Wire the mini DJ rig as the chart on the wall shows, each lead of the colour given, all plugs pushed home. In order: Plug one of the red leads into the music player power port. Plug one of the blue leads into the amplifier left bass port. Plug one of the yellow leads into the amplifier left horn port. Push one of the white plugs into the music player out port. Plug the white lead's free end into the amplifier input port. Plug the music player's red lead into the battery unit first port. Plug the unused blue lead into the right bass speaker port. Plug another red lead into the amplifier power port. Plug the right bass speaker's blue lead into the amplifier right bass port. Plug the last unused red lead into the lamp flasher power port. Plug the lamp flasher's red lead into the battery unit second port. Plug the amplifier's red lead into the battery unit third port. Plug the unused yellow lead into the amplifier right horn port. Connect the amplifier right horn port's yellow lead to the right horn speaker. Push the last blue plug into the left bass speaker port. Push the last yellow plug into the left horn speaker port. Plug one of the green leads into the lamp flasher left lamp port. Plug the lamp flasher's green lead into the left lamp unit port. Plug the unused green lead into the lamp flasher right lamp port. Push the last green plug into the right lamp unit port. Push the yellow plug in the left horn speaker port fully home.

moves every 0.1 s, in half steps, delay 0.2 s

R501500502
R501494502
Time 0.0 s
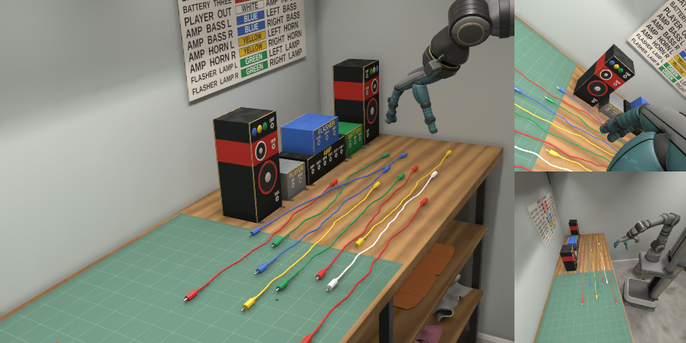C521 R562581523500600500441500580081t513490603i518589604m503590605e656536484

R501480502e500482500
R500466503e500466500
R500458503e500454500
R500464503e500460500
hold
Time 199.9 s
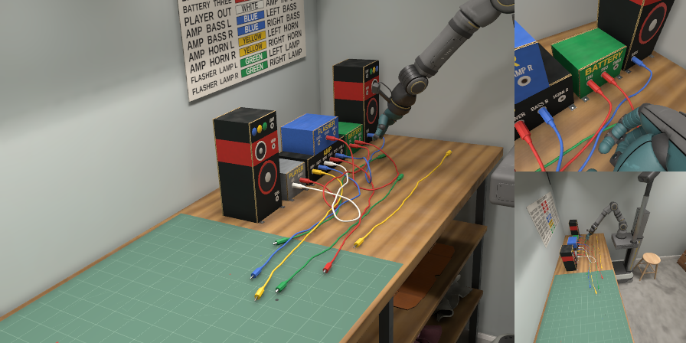C521 R569638667446581476512536593010t514523591i514556591m505536562e646539632

R468492354511460500500
R466496355511460502500
R464496355511460502500
R462500356512460504500
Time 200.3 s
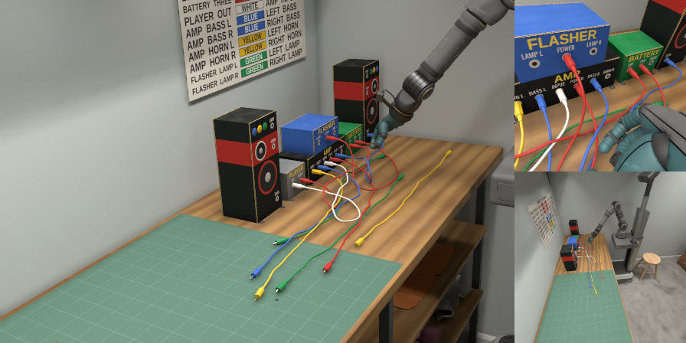C521 R564637643452583470492529595010t514523591i514556591m505536562e646536622

R461500357510460505500
R459502358511458507500
R457502358511458507500
R455506359511458507500
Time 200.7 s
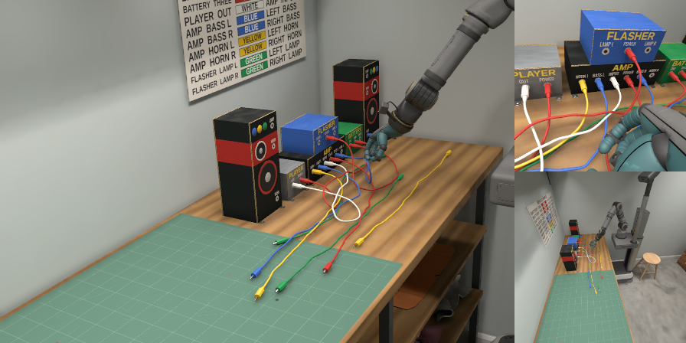C521 R558637620458584466471522593010t514523591i514556591m505536563e643536616

R453508360511460507500
R451510360509460507500
R449512361510460509500
R447514362508460510500
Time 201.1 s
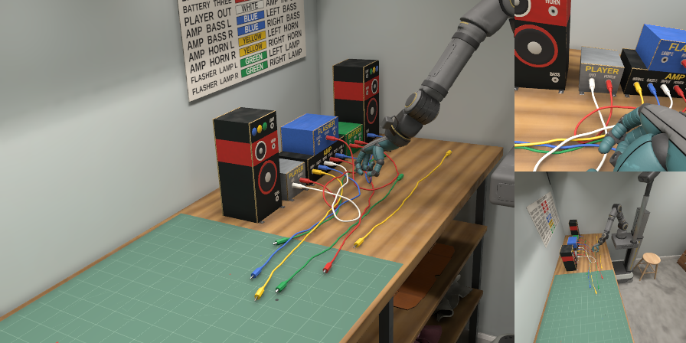C521 R551638597463585463450515585010t514523591i514556591m505536563e638539611

R446516362508460510500
R444520365506460511500
R441526368507460512500
R439530373507460512500
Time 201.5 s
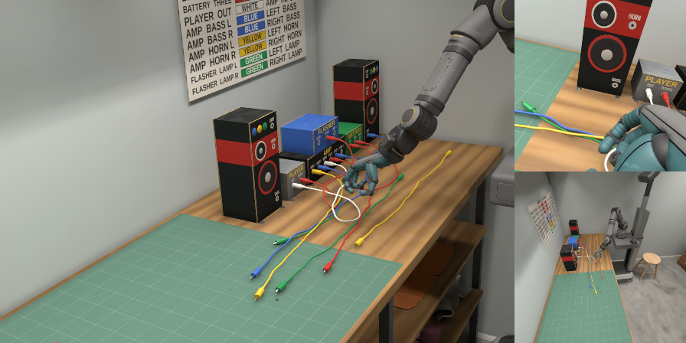C521 R543640575468585459432509572010t514523591i514556591m505536563e629545606

R439536380507462512500
R443538395504466511500
R449542412503470509500
R460540436503476508500
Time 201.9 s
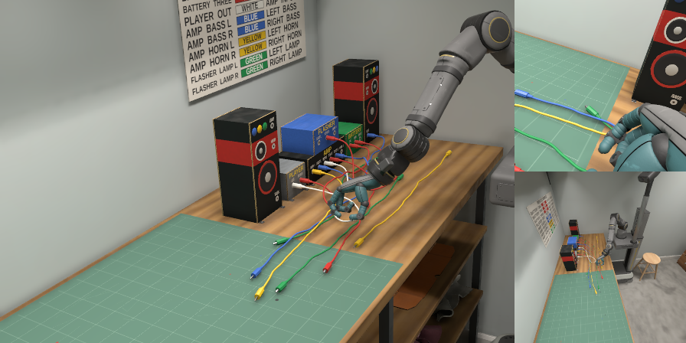C521 R534646554472585456417502556010t514523591i514556591m505536563e620556599

R470536458500482506500
R482526479499488504500
hold
hold
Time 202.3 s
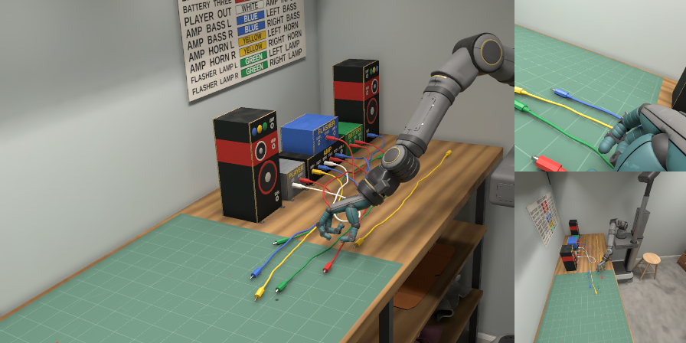C521 R527652544475585454411498545010t514523591i514556591m505536563e615567594

hold
hold
hold
hold
hold
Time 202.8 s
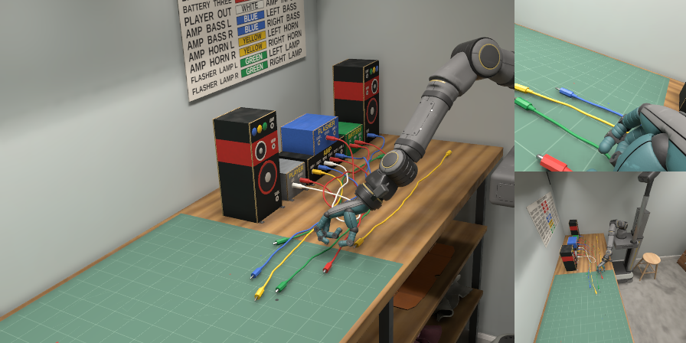C521 R527653543475585453410497543010t514523591i514556591m505536563e614569593

R501496502
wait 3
R494512489
R487524477500498500500
R483540464
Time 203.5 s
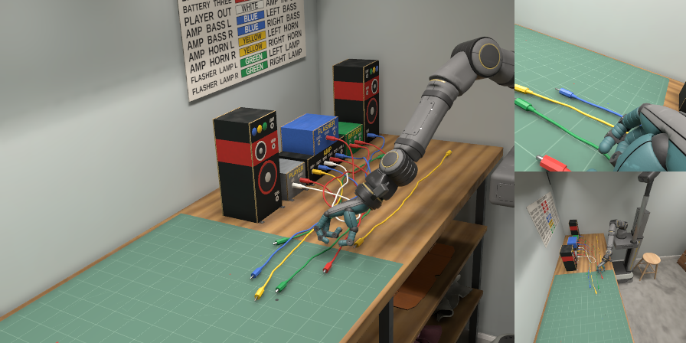C521 R527653543475585453410497543010t514523591i514556591m505536563e614569593

R479546461
R483544466
R487536477
R493522488
